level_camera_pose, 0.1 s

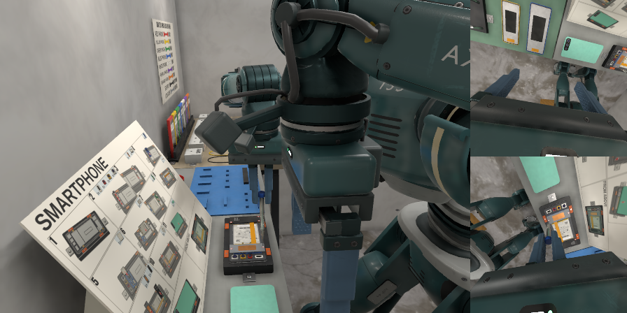R 36 285 542, 0 100 0, -99 0 12, 13. L 65 197 247, 0 100 0, -1 0 100, 110. Base. Camera 1248, -2 35 94, 100 5 0
R509571385500600500401500512013 L516549312500600500499500600110 B500500500

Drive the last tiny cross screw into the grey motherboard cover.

R509572386500600500401500514000
